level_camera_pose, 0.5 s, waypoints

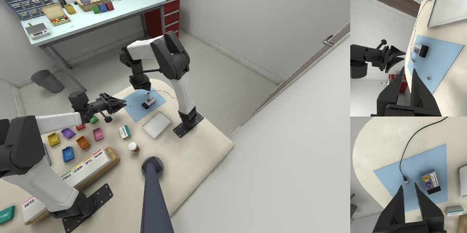R -171 563 521, -8 99 -9, 54 -3 -84, 30. L -283 534 380, 74 27 62, -15 96 -24, 22. Camera 627, 0 87 49, 100 0 0
R457641380492599491554497416030 L429634345574527562485596476022

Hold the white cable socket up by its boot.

R455647381492599490569498428030 L429631346574523563487597480022
